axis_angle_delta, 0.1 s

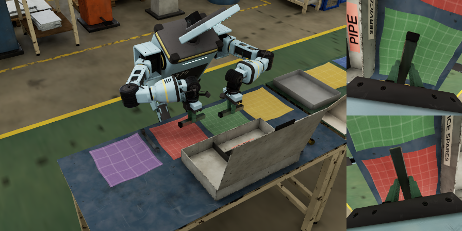R 456 -204 106, 0 1 -100, 100 0 0, 25. L 495 26 96, 1 1 -100, -100 1 -1, 25. Base. Camera 1701 -1055 1272, -68 41 -61, 51 86 -1

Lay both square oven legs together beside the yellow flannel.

right position: 0.0 0.1 0.1; rotation: -0.99 0.13 0.00 0.5; gripper: 0.0
left position: 0.0 0.1 0.0; rotation: -0.98 -0.18 -0.05 0.1; gripper: 0.0
base: 0.0 1.6 0.0
